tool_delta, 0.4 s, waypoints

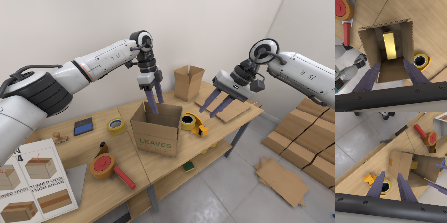R 168 307 376, -40 91 10, -89 -41 21, 40. L -44 313 429, 17 98 -4, 24 0 97, 78. Base. Camera 589, 0 63 78, 100 0 0

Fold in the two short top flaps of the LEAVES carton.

R500526518 L521489482497492551546 B500500500
